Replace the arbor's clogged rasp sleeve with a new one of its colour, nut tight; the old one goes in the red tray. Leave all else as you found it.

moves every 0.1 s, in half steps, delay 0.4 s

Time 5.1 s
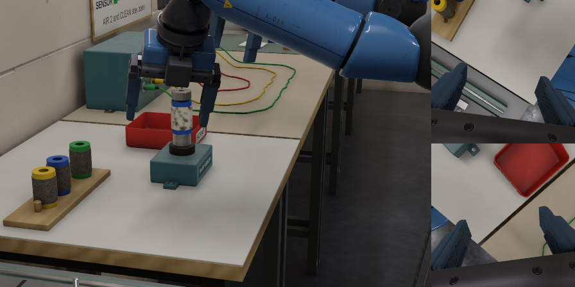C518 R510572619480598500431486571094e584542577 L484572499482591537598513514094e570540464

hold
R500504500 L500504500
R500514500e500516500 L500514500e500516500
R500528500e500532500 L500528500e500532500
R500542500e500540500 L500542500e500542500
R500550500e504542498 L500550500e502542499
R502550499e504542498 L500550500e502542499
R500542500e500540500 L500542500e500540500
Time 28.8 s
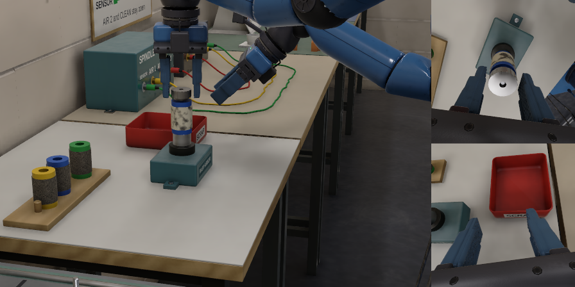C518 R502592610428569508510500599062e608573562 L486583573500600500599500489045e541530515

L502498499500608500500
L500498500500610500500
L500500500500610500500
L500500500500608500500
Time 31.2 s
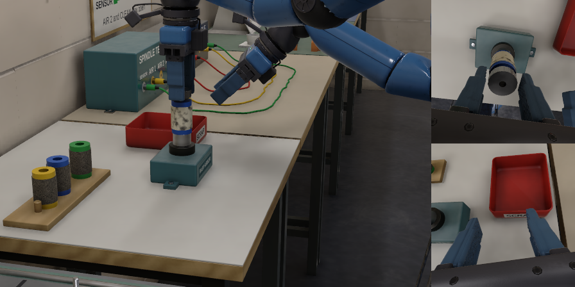C518 R502592610428569508510500599062e608573562 L486583573500600500538500593045e541530515

hold
hold
hold
hold
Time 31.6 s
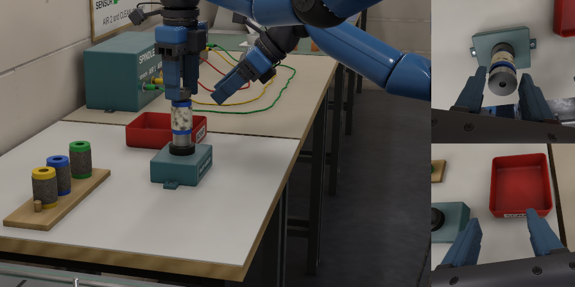C518 R502592610428569508510500599062e608573562 L486583573501600500555500584045e541529515

hold
hold
hold
L501500502500454500500
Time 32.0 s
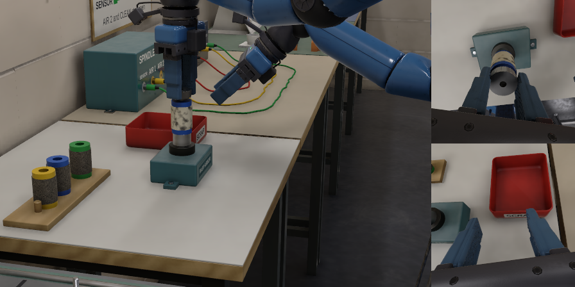C518 R502592610428569508510500599062e608573562 L486583572500600500554500584035e541529515

L501500502500408500500
L501500502500392500500
L501500502500390500500
L501500502500390500500
L501500502500390500500
L501500502500390500500
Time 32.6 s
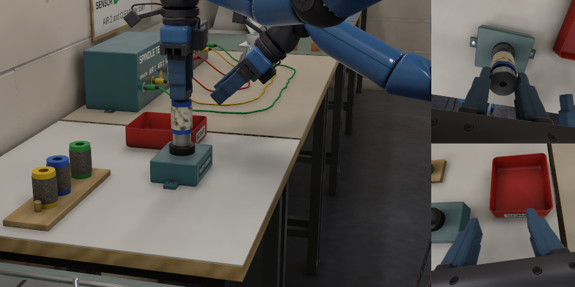C518 R502592610428569508510500599062e608573562 L486583572501600500502500600035e541529515

L501500502500390500500
L501500502500392500500
L501500502499392498500
L501500502499390498500
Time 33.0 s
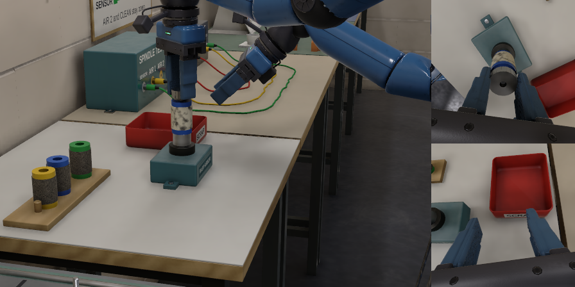C518 R502592610428569508510500599062e608573562 L486583572500600500427500569035e541530515

L501500502499390498500
L501500502499392498500
L501500502499392498500
L501500502500390500500
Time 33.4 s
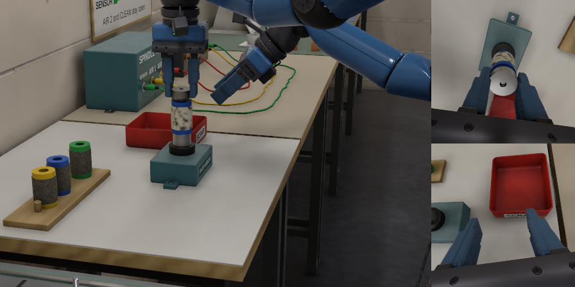C518 R502592610428569508510500599062e608573562 L486583572500600500400500503035e541530515

L501500502500390500500
L501500502500390500500
L501500502500390500500
L501500502500392500500
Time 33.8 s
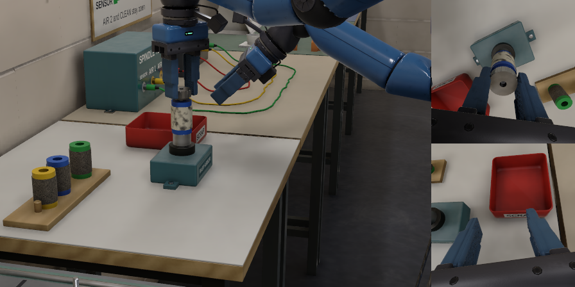C518 R502592610428569508510500599062e608573562 L486583572500600500430500428035e541529515

L501500502500392500500
L501500502500390500500
L501500502500390500500
L501500502499390498500
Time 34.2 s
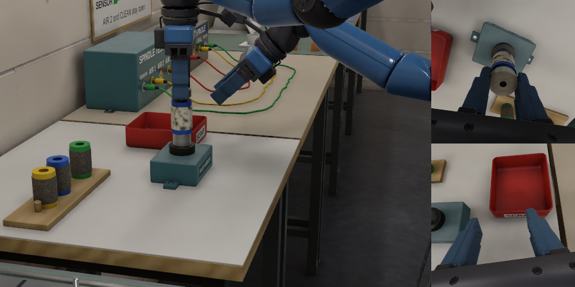C518 R502592610428569508510500599062e608573562 L486583572500600500507500400035e541530515

L501500502499392498500
L501500502500392500500
L501500502500390500500
L501500502499390498500
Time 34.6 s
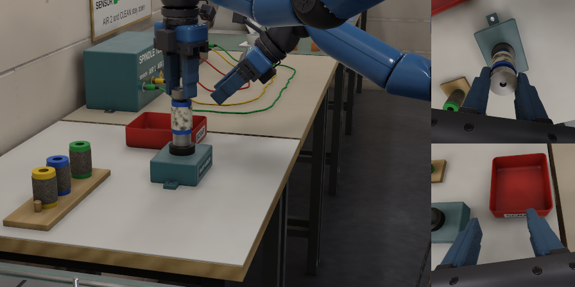C518 R502592610428569508510500599062e608573562 L486582572500600500585500447035e541529515

L501500502499398498511
L501500502500436500500
hold
hold
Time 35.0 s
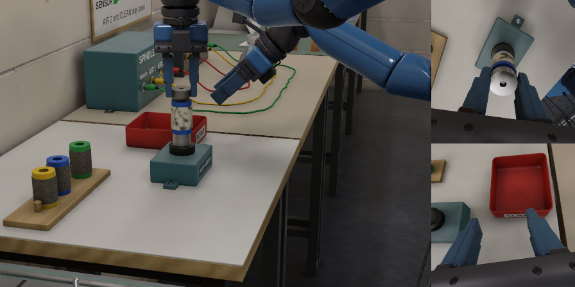C518 R502592610428569508510500599062e608573562 L486582572500600500596500527035e541530515

L502500499499508498500
L501498497500546500500
L499498498500584500500
L500500500500602500500
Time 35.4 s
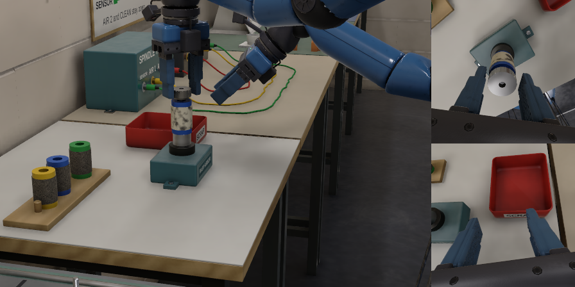C518 R502592610428569508510500599062e608573562 L486582573500600500585500552046e541530515

L500500500502606499500
L500500500502606499500
L500498500500606500500
L500498500501606502500
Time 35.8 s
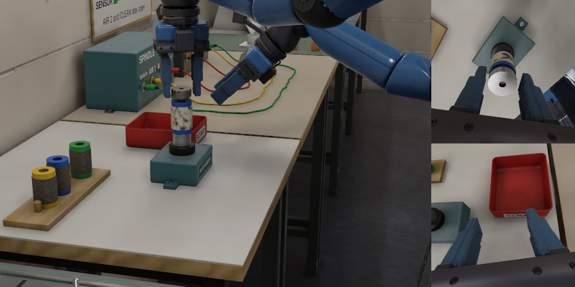C518 R502592610428569508510500599062e608573562 L486582573501600500599500512046e541529515

L502500499501606502500
L502500499500606500500
L500500500500606500500
L500500500500606500500
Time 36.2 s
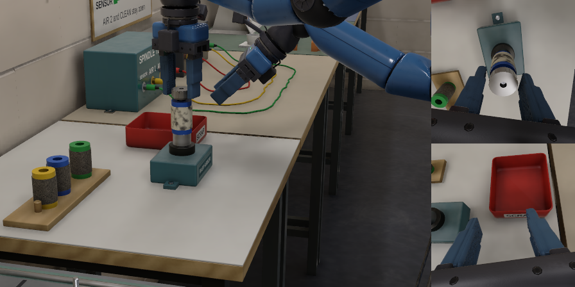C518 R502592610428569508510500599062e608573562 L486582573501600500577500436046e541529515

L500500500500606500500
L500498500500606500500
L500498500500604500500
L500500500500606500500
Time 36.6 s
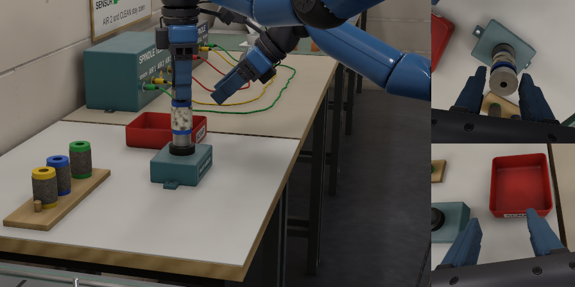C518 R502592610428569508510500599062e608573562 L486583573500600500497500400046e541530515

L502500499500606500500
L502498499500606500500
L500500500500606500500
L500500500500606500500
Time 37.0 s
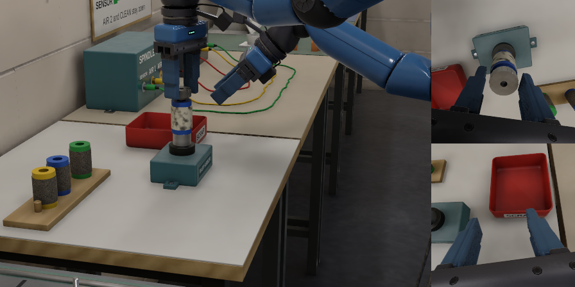C518 R502592610428569508510500599062e608573562 L486582573500600500433500426046e541529515

L500498500500606500500
L500498500502606499500
L500500500502606499500
L500500500501604502500
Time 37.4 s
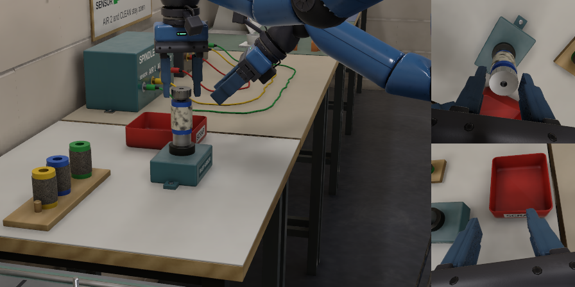C518 R502592610428569508510500599062e608573562 L486583573501600500400501508046e541529515

L500500500501606502500
L502500499500606500500
L500498500500606500500
L500498500500606500500
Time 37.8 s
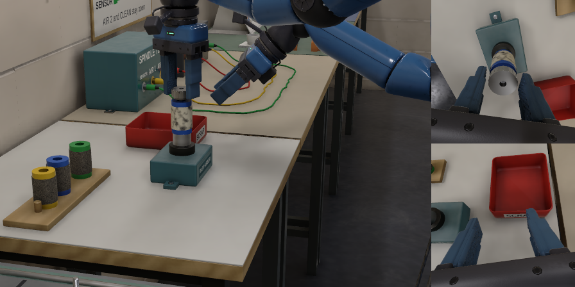C518 R502592610428569508510500599062e608573562 L486582573501600500429501571046e541529515

L500500500500598500500
L500500500502560499500
L500500500502522499500
hold
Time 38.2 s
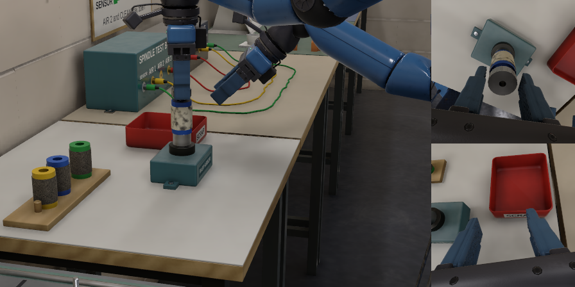C518 R502592610428569508510500599062e608573562 L486582573501600500503500600046e541529515

L502500499500498500478
hold
hold
L500498500
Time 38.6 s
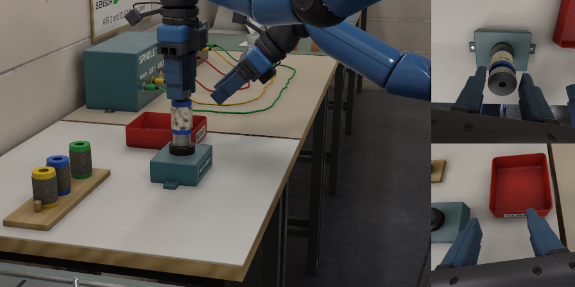C518 R502592610428569508510500599062e608573562 L486583573501600500539499592046e541529515

hold
hold
hold
hold
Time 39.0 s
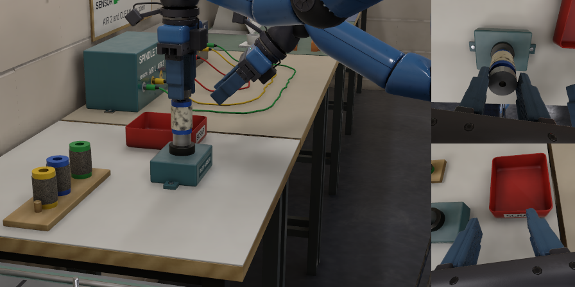C518 R502592610428569508510500599062e608573562 L486583572501600500538499592035e541529515

L501498502500456500500
L501498502500412500500
L501498502498396501500
L500498500498394501500
L500496500500394500500
L500496500500394500500
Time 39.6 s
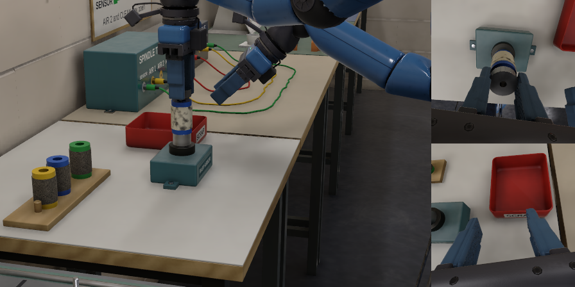C518 R502592610428569508510500599062e608573562 L486583572501600500526500597034e541529515

L500496500499394498500
L500496500499394498500
L500496500497394499500
L501496502499394498500
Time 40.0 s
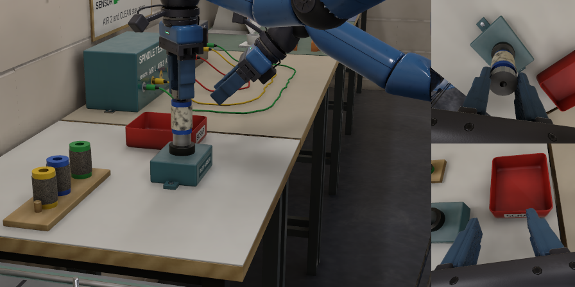C518 R502592610428569508510500599062e608573562 L486583573500600501449500586034e541530515

L501496502500394500500
L502496499500394500500
L502496499500394500500
L502496499500394500500
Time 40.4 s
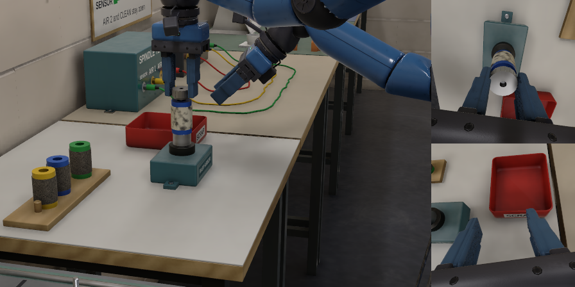C518 R502592610428569508510500599062e608573562 L486582573500600500402500522034e541530515

L503494501500394500500
L503494501499394498500
L503494501499394498500
L503494501500396500500
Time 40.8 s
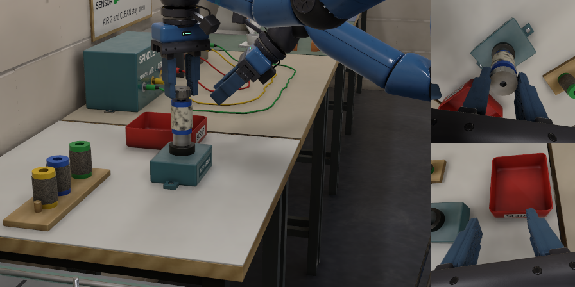C518 R502592610428569508510500599062e608573562 L486582573500600500417500445034e541530515

L503494501500394500500
L503494501500394500500
L503494501500394500500
L503494501500394500500
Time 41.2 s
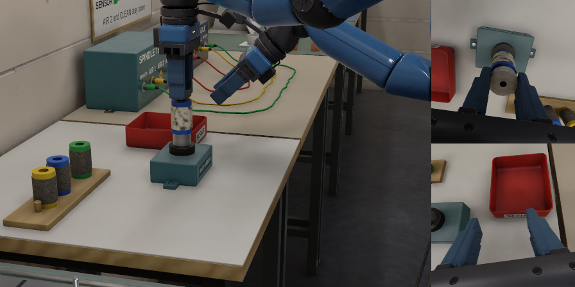C518 R502592610428569508510500599062e608573562 L486582572501600500483500402034e541529515

L501494502499394498500
L501492502499394498500
L501492502500394500500
L501492502500394500500
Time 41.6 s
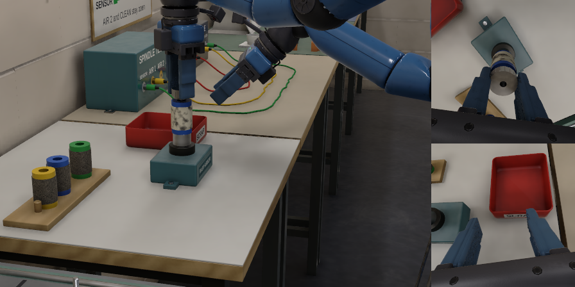C518 R502592610428569508510500599062e608573562 L486582572500600501567500426034e541530515

L501492502499394498500
L501492502499402498500
L501498502500440500500
L501500502500480500500
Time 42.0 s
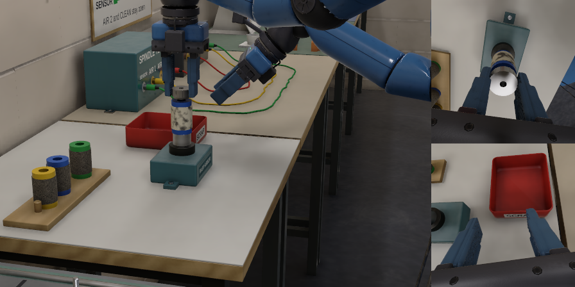C518 R502592610428569508510500599062e608573562 L486582572500600500599500487034e541530515

L501500502500496500500
hold
hold
L502492499
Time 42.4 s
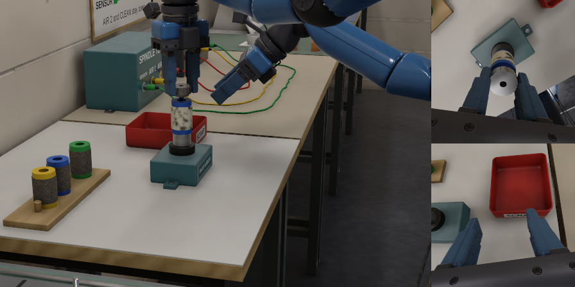C518 R502592610428569508510500599062e608573562 L486581573501600500586499551034e541529515

R499498498 L500480500501502502500
R499492489500498500500 L499464498506502506500
R497484474500494500500 L498452492514500513500
R495474453500488500500 L502454474520496519500
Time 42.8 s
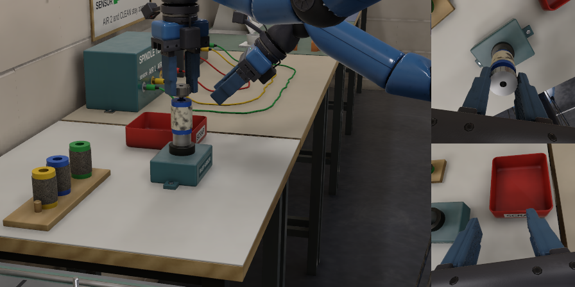C518 R502592610428569508510500599062e608573562 L486581573501600500585500553034e541529515

R489464435500482500500 L504460457523494521500
R483462423500480500500 L504474445524494523500
R475468418500478500500 L503486439522494524500
R468478417500478500500 L502494437523492526500
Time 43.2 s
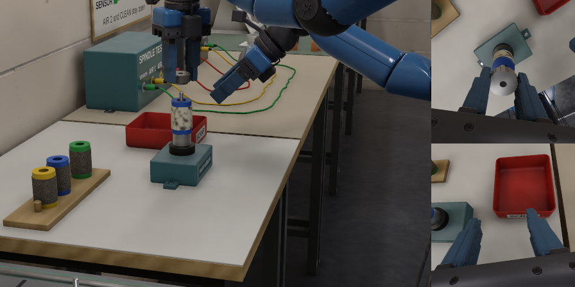C518 R502591607428569506508500600062e608573562 L485574572495600506585501552034e543534513

R462488418498478501500 L502498437523490526500
R455504427497478499500 L505502438523490526500
R450520438499480498500 L505502438522492527500
R452532458500484500500 L505504438523492529500
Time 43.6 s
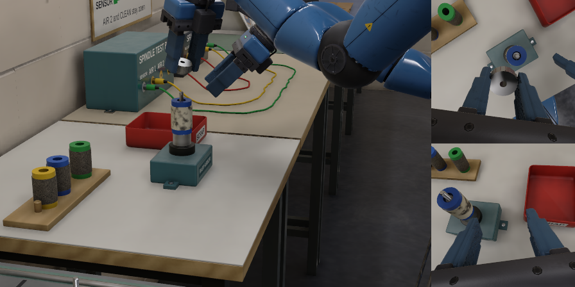C518 R498583591428569496494499600062e608573564 L486568561477595523582506557034e551551500

R460538477498490501500 L504504436523490529500
R468534488 L505504443518490524500
R478524494 L504504454514492522500
R490514499 L502502474509494513500
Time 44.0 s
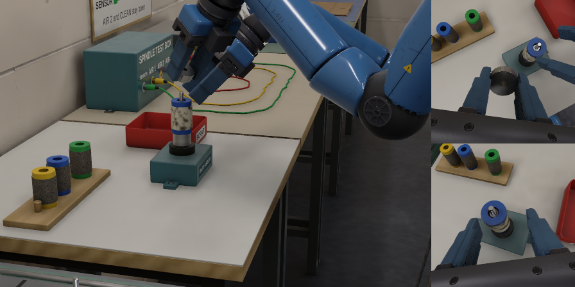C518 R487585574430569483477500597062e599574567 L487568546454580538575512565034e568567480

hold
hold
R498500501500500500466
hold
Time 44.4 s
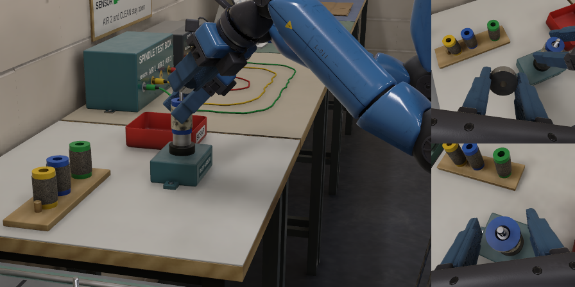C518 R481591571430569481474500596062e597574567 L488569535439567544569516571034e579572470

L502500499
R502498499
hold
hold
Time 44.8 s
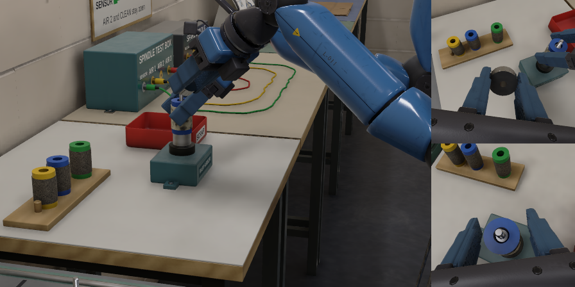C518 R480592571430569481474501596062e596574567 L488569534438565544567516572034e581572469

hold
hold
hold
hold
R503496501
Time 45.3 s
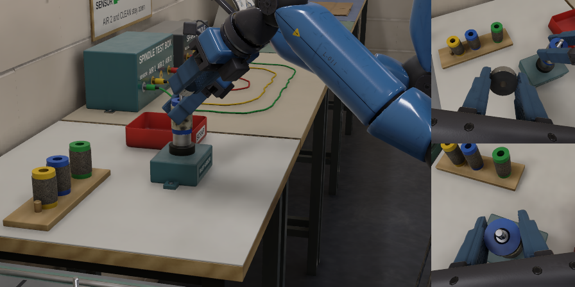C518 R480592571430569481474501596041e596574567 L488569534438565544568516572034e581572469

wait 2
R502488499
R502474499
R502454499
R500434500
R502418499
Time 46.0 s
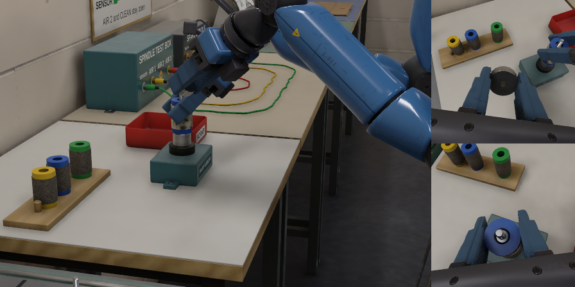C518 R480592571430569481474501596041e596574567 L488569534438565544568516572034e581572469

R501414506500502500500
R493430533500508500500
R484454566500516500500
R480490589500522500500
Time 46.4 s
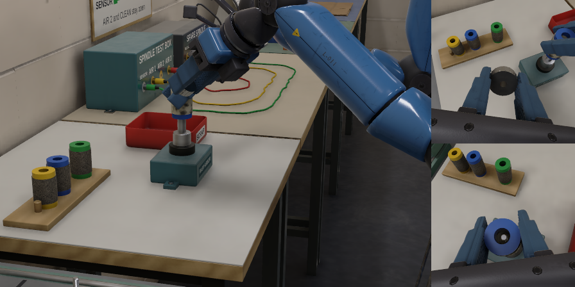C518 R480583571430569481474500597041e593573568 L488569534438565544568516572034e581572469

R480518600500524500500
R480534600501524502500
R481542597503524501500
R481550595502522499500
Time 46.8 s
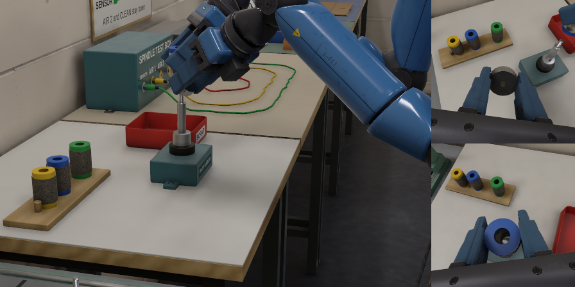C518 R478567581429569487482501598041e583572572 L488569534438565544568516572034e581572469

R481556590500520500500
R483564585501520502500
R486568578503518501500
R491568558502514499500
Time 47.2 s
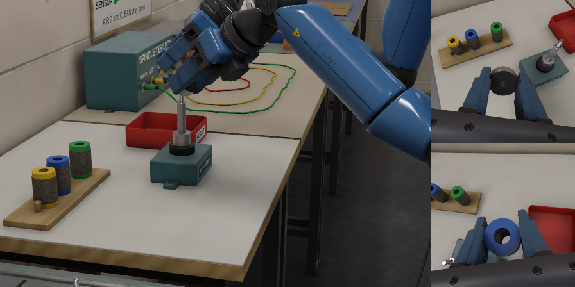C518 R474574600428569498498500600041e582571574 L488569534438565544568516572034e581572469

R495562537500510500500
R498538517
hold
hold
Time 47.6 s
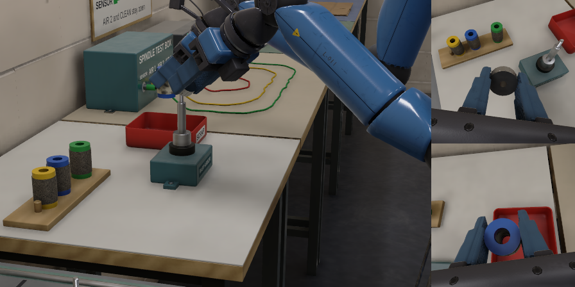C518 R470588619428569508512500599041e580570578 L488569534438565544568516572034e581572469

hold
hold
hold
hold
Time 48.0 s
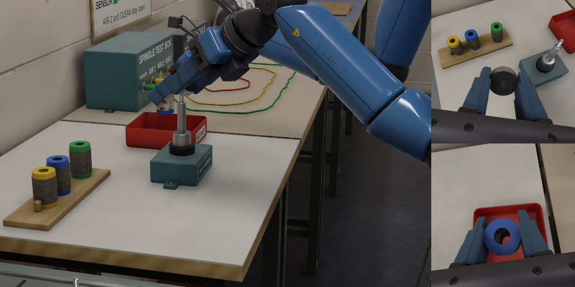C518 R469597624429569512516500599041e579570579 L488569534438565544568516572034e581572469

R499500498
hold
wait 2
R502506499
R503518501
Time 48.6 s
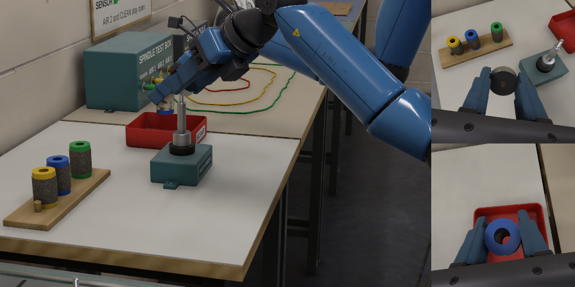C518 R469597624429569512516500599041e579570579 L488569534438565544568516572034e581572469

R503536501
R502546499
R502548499
R502542499
R502532499
